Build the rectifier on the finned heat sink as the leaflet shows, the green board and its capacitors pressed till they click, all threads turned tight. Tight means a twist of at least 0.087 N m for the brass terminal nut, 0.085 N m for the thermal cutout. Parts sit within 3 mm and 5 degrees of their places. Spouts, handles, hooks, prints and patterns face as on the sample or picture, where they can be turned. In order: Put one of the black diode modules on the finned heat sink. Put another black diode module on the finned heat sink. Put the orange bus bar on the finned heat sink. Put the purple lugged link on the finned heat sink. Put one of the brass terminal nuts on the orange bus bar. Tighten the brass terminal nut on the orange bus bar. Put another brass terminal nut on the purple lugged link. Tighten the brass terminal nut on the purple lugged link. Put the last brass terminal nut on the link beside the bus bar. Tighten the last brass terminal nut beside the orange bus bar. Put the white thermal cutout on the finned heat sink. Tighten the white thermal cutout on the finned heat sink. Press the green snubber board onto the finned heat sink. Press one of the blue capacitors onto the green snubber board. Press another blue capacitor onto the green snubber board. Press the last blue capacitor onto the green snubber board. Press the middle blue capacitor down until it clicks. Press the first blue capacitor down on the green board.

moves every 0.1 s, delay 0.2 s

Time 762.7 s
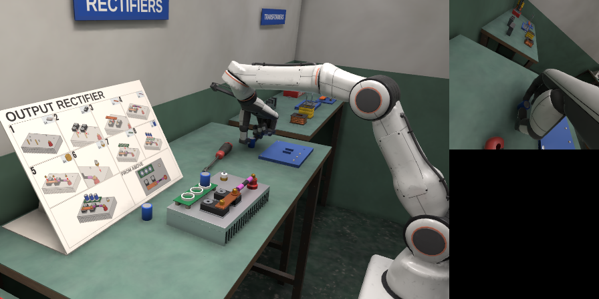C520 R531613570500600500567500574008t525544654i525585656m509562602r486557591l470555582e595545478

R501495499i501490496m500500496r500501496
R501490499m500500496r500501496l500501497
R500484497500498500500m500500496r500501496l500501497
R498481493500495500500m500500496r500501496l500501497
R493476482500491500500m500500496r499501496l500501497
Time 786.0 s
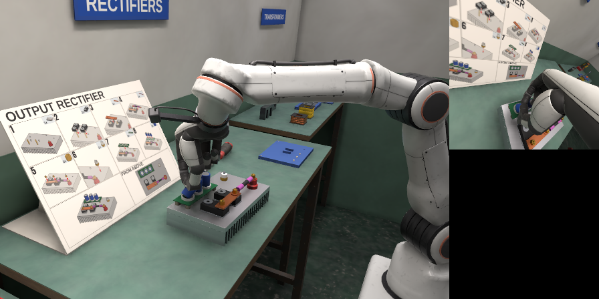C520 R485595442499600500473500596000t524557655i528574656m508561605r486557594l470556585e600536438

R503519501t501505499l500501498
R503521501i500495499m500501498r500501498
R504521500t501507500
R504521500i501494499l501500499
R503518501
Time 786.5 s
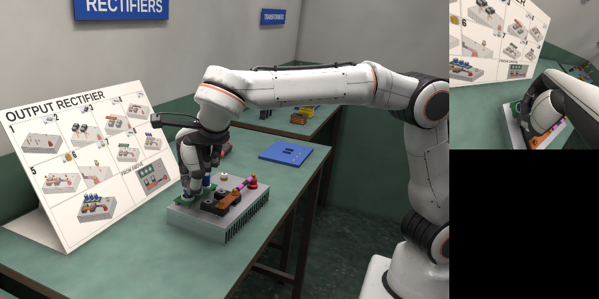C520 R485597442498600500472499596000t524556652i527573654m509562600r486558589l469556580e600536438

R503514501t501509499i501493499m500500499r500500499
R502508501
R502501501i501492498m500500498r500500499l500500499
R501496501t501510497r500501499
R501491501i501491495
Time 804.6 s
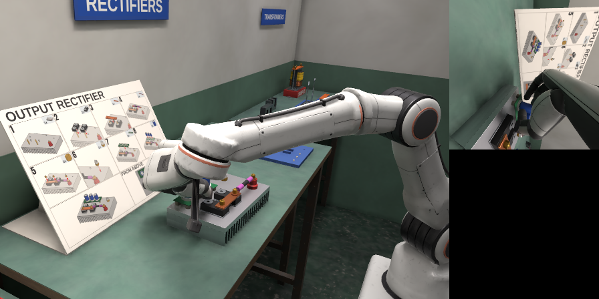C520 R484600444533562571407510535015t524541655i524593657m509561605r486557594l469556583e590543429

Rl500499501
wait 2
R501496500
R501492500
R501489501
R502488501
R502487501
R501488500
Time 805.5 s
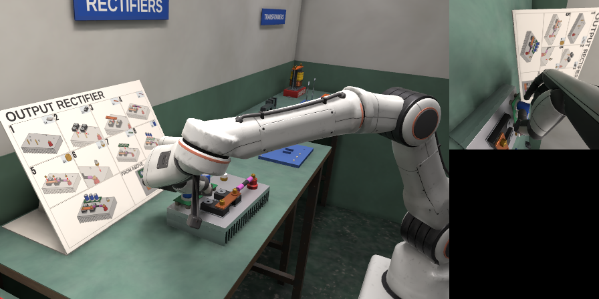C520 R484597444533562571407510535015t524541655i524593657m509561605r486557594l469555584e590543429

R501490500
R501492500
R501494500
R501495501
hold
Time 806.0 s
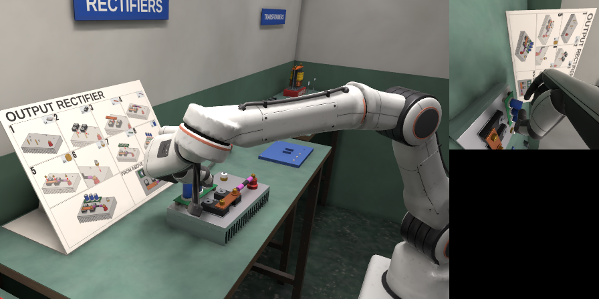C520 R484592444533563571407510535015t524541655i524593657m509561605r486557594l469555584e591542429

hold
hold
R502499501499500501500t500496500i500503500
R502498501497500502500
R502497503494501503500
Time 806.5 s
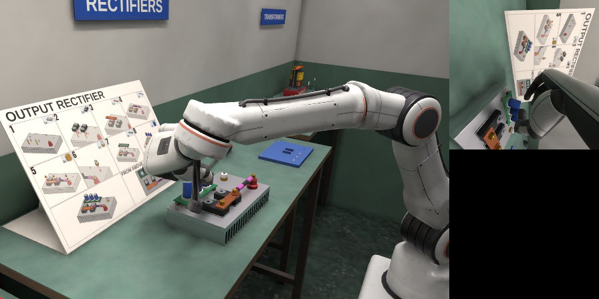C520 R484591444533563571407510535015t524541655i524593657m509561605r486557594l469555584e591542429

R502497504492501504500
R503498505490501506500
R503497505488501507500
R503496506486501507500
R503497506485501508500
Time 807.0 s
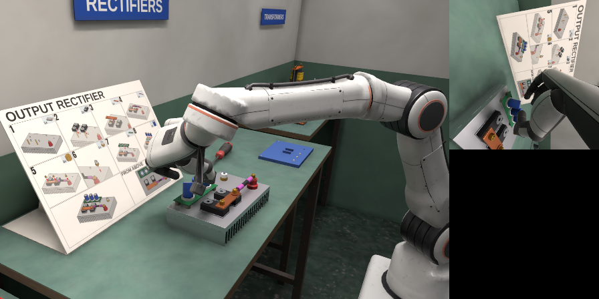C520 R485591445529574561407508536020t524537655i524596657m509561605r486557594l469555584e595540432

R503496506484501509500
R503496505483501509500
R503497505483502509500
R503498505484501509500
R503498504484501509500
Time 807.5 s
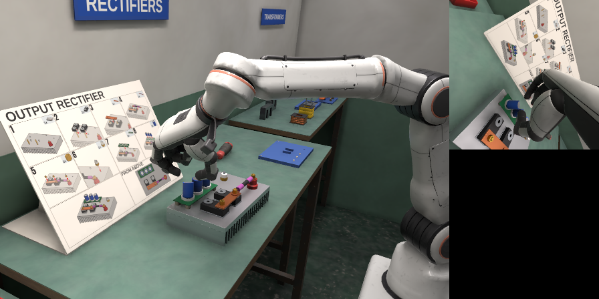C520 R485591446519591536407506536020t524537655i524596657m509561605r486557594l469555584e605534440

R503498502484501509500
R502498501486501509500
R501499502488501508500
R502499502489500506500
R502499502491500505500
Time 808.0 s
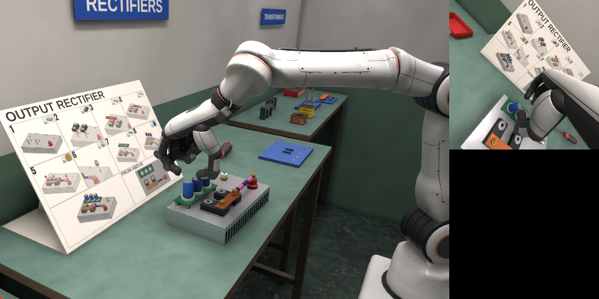C520 R484591446505600508407502537020t524537655i524596657m509561605r486557594l469555584e616531445

R502499501494500504500
R501500501496500503500
hold
hold
hold
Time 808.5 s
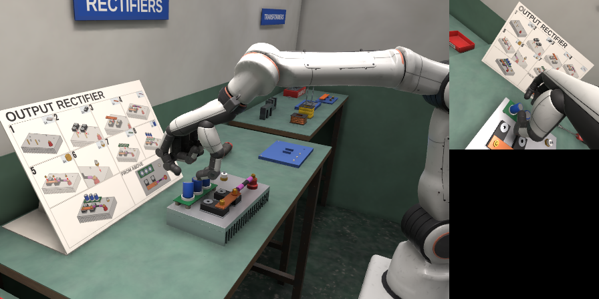C520 R484591446498600495407500537020t524537655i524596657m509561605r486557594l469555584e622530446

R501501500495500499500
R501503499490500498500
R500506500487500497500
R500507499486499497500
R500508500489500498500
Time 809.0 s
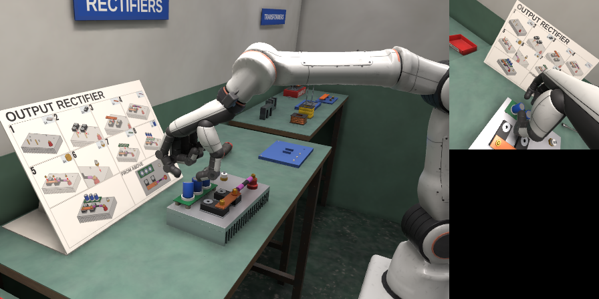C520 R484592444501599486407506536020t524537655i524596657m509561605r486557594l469555584e621530447

R500507500493500499500
R501507500
R501507501t500506500i500497500
R501505501t500508500i500494500
R501504500t500506500
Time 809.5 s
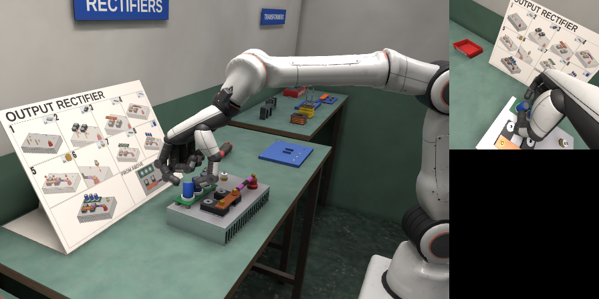C520 R484596443504596472407514534020t524537655i524596657m509561605r486557594l469555584e618530448

Ri501494500
Ri501494500
Ri501494500
R501499501t500498499i500499499
Rt500502498i500497498m500500499r500500498l501500499
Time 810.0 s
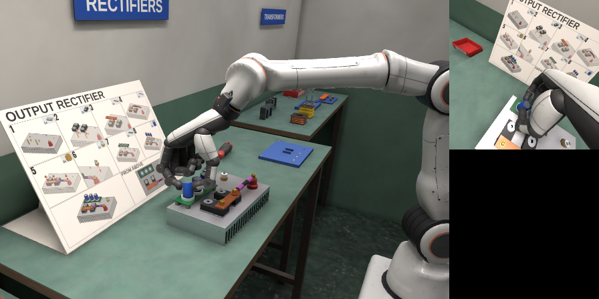C520 R484598443504596473407514534009t524544655i525587657m509561605r486557594l469555584e618530448

Rt501506497i501494497m500500495r500500496l501501496
Rt501508497i501492497r500500496
Rm500500495r500500496l501501496
Rt501509497i501492497m500500495r500500496l501501497
Rr500500496l501501497
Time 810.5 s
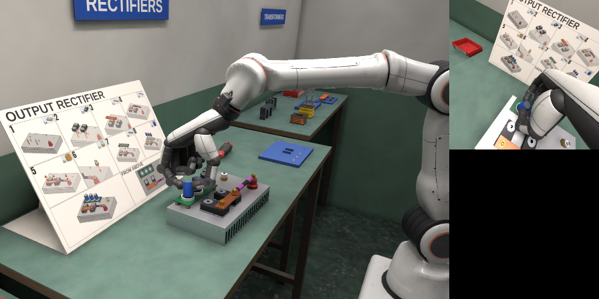C520 R484598443504596473407514534008t524544654i525585656m509561601r486557590l470556581e618530448

Rm500500496r500501496l500501497
Rt501509497m500500496r499501496l500501497
hold
R501498500501500500500m500501496r499501496l500501497
R501497500502500500500
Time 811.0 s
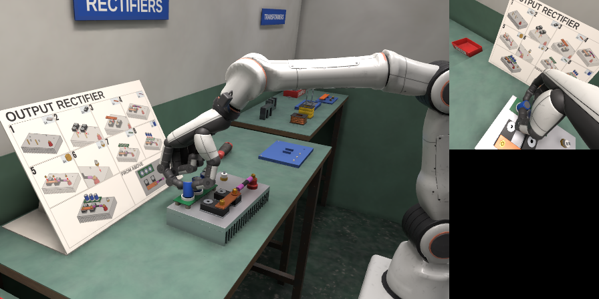C520 R484598443504596473407513534007t524545654i525585656m509562594r486558584l470558575e618530448

R501497500504500500500
R501497499507500501500m500502498r500502498l500501499
R502498498509500501500
R502498498509500501500
R501499498509500501500
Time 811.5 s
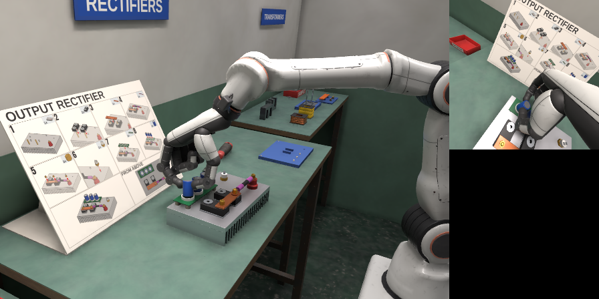C520 R484597443503598480407510535008t524545654i525585656m509564589r486560580l469560573e618530447

R501499498508500502500
R501500498507500501500
R501500499506500501500
R501500498505500501500
R501500499504500501500
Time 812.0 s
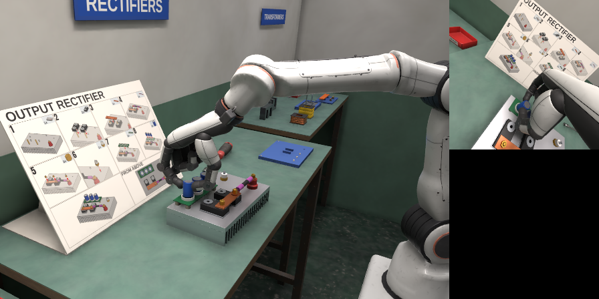C520 R484598443501600495407503537009t524545654i525585656m509564589r486560580l469560572e620530446

R501500499
R501500500501500500500
hold
hold
hold
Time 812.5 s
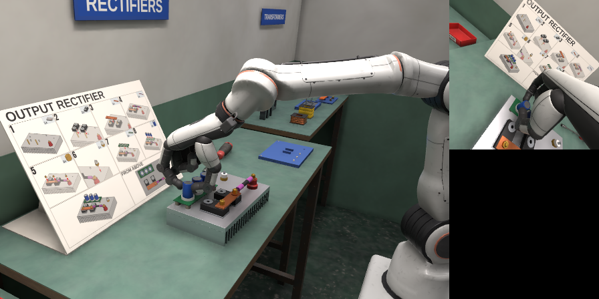C520 R484598443500600500407499537009t524545654i525585656m509564589r486560580l469560572e620530446

R502500500
R502501500
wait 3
Rt501504498i501496498
R501500500t501500500i500499500
Rt500499500i500501500
Rt500498500i500501500
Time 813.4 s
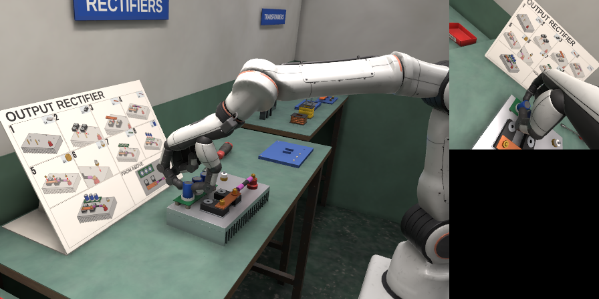C520 R484598443500600500407499537009t524545654i525585656m509564589r486560580l469560572e620530446

Rt500498500i500502500
Rt500497500i500503500
Rt500496500i499507500m500498506r500500504l501497503
Rt500498501i499505500m500497510r500498505l500498504
Rm500497511r500496506l501497508
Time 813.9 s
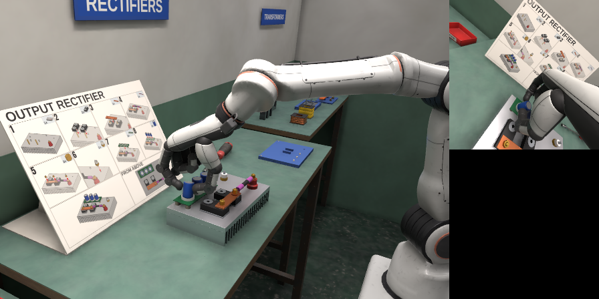C520 R484598442500600500407500537013t525542654i525588657m509564589r486560580l469560572e620530446

Rt500501500m500500509r500498508l500499505
Rm500501506
R501498501r500501505l501500502
Rm500500502r500500503l501500502
Rr500500503l501500502
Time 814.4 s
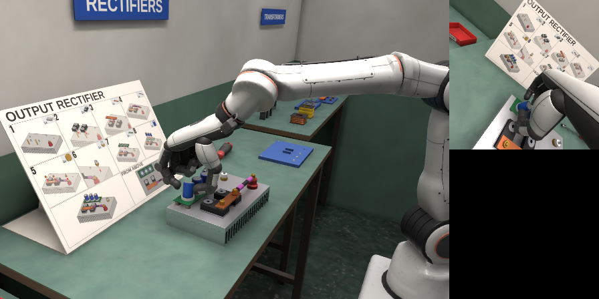C520 R484598443500600500407500537016t524540654i524593657m509562603r486557590l469556580e620530446

Rl500500502
hold
Rl501499502
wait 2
R502500503
R502500505
R502500505
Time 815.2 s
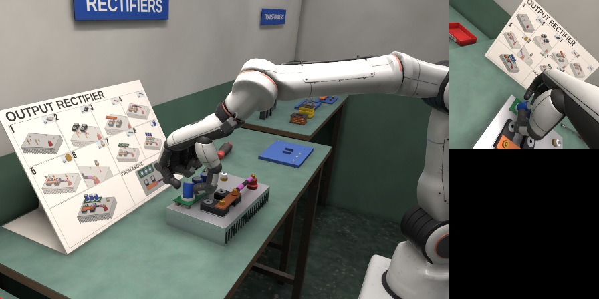C520 R484598443500600500407500537016t525540654i524593657m509562605r486557594l470555585e620530446

R502500503
R502499502
R501499501
hold
Rt500502500i501497500
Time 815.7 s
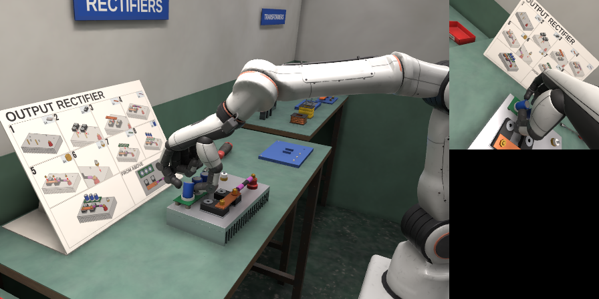C520 R485598444500600500407500537016t525540654i524593657m509562605r486557594l470555585e621530446

Rt500505500i501495500
Ri501495500
Ri500495500
Rt500498500i500495500
Rt500500499i500497498r500500499l500500499
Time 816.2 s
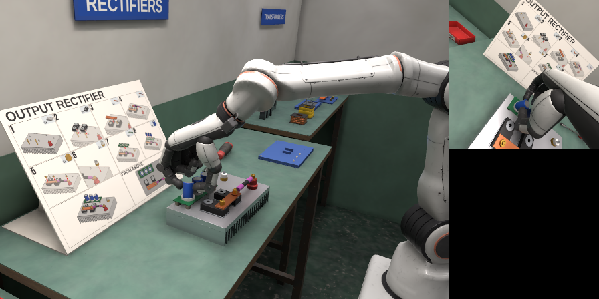C520 R484598444500600500407500537009t525544654i525589657m509562605r486557594l470555585e621530446

Rt501504498i501495497m500500496r500500496l500500497
Rt501508496i501494496m500499495l501500496
Rt501508497r500500496l501501496
Rt500509498i501493498m500500495r500500496l501501496
Rm500500495r500500496
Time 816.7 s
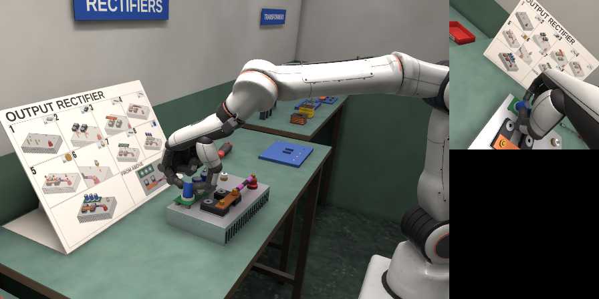C520 R484599444500600500407500537007t525544653i525586655m509561601r486557590l470556581e621530446

Ri501492498m500500496r500501496l500501497
Rt501508497m500500496r500501496l500501497
Rm500500496r500501496l500501497
Rm500500496r499501496l500501497
Rm500501497r499501497
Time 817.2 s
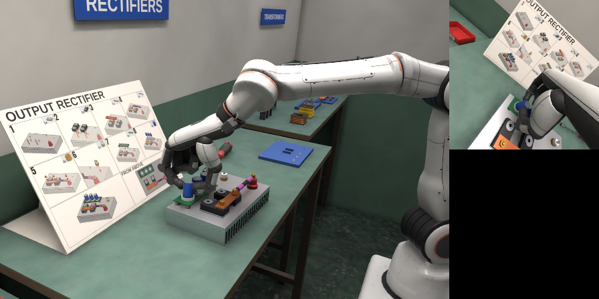C520 R484598444500600500407500537007t524545654i525586657m509561594r486558584l470557576e621530446

hold
Rm500502498r500502498l500501499
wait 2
R501498501
R501498502
R502498502501500499500
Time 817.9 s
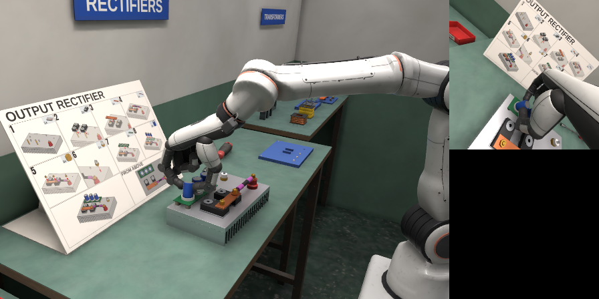C520 R484598444500600500407500537008t524545654i525586657m509563589r486560580l469559573e621530446

R502498502502500499500
R501499500504500499500
R500499500505500499500
R500500499507500499500
R501500499508500499500
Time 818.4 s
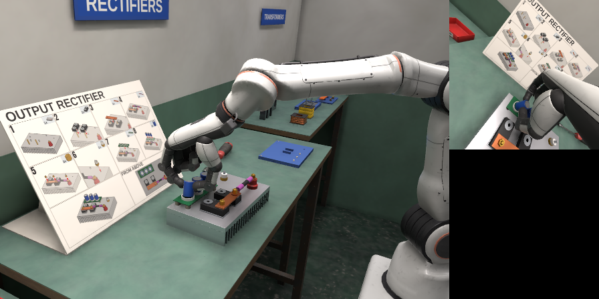C520 R485598445501600505407499537008t524545654i525586657m509563589r486560580l469559572e620530446

R501500498508500498500
R501499498507500498500
R501499499504500499500
hold
hold
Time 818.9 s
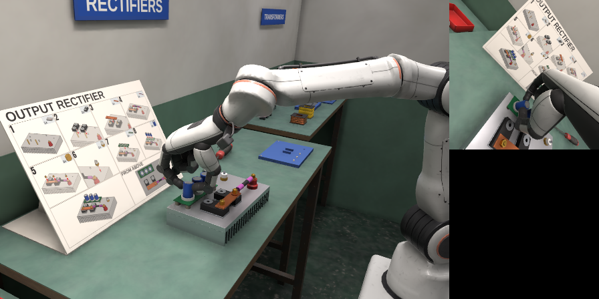C520 R484598444504598518407497536008t525545654i525586657m509563589r486560580l469559572e618531444

hold
R501499499504500500500
R501499498507500499500
R501500497508500499500
R501499499508500499500
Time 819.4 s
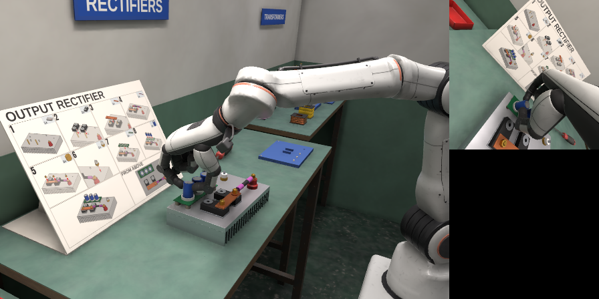C520 R485598444504598522407495536008t525545654i525586657m509563589r486560580l469559572e617531444

R501499498507500499500
R500499498505500499500
R500499499503500499500
hold
hold
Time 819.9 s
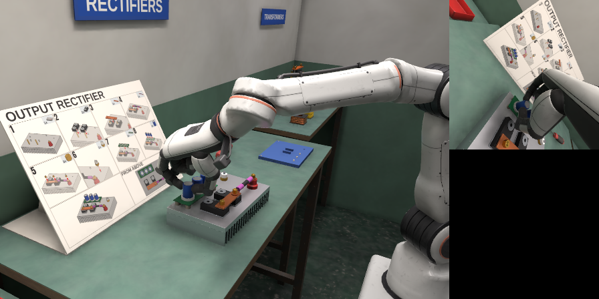C520 R484598444505594533407493536008t525545654i525586657m509563589r486560580l469559572e614531442

Rt500506497i501494497r500501499
Rt500502499i500498499
Rt500499500i500501500r500499500
Rt500499500r500499500
Rt500498500i500502500
Rt500498500i500502500
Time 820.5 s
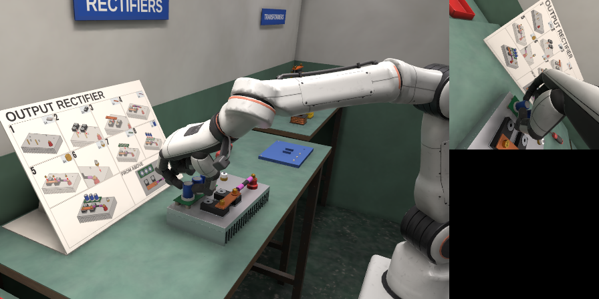C520 R484598444506594534407493536009t524544654i525587657m509563589r486560579l469559572e614532442

Rt500495500i499506499m500499503r500500502l500499502
Rt500497500m500499508r500499502
Rt500499500i500503500m500499508r500498508l501497507
Rm499500509r500498506l501499504
Rm499500508l502497505
